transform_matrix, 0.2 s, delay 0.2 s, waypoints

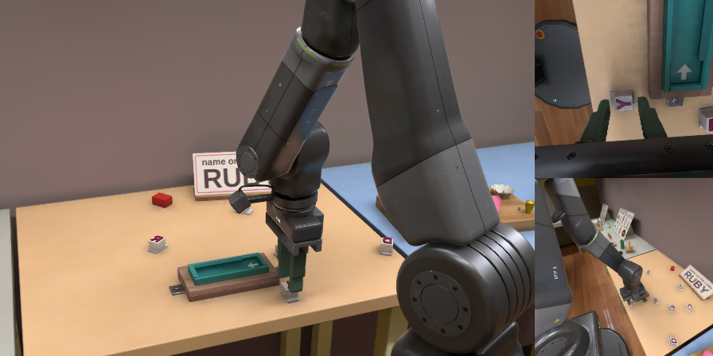R 376 89 37, 0 0 -100, 100 8 0, 35. Base. Camera -435 397 587, 87 -28 -40, -30 -95 3
matrix: -0.076 0.997 0.000 0.376 0.997 0.076 0.003 0.089 0.003 0.000 -1.000 0.037; gripper: 0.035
base: 0.000 0.000 0.000

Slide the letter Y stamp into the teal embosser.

matrix: -0.077 0.997 0.002 0.376 0.997 0.077 0.003 0.089 0.003 0.002 -1.000 0.026
base: 0.001 0.000 0.000
